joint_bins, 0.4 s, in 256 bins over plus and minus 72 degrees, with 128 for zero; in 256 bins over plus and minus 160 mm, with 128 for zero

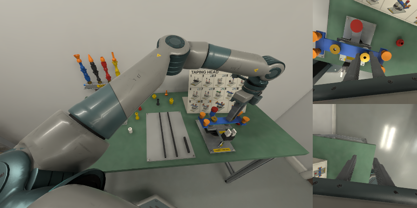R joints 95 36 -64 32 67 -108 -127, 759 -533 232, 0 0 -100, -86 -51 0, 52. L joints 104 -7 -105 66 -70 81 125, 629 -151 156, 0 0 -100, 81 -58 0, 27. Torso joints 696. Base. Head 26 42. Camera 132 34 578, 67 33 -67, 44 -90 0

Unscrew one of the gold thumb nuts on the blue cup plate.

128 128 128 128 128 128 128 103 132 127 121 128 135 123 177 84 129 128 128 128 128 128
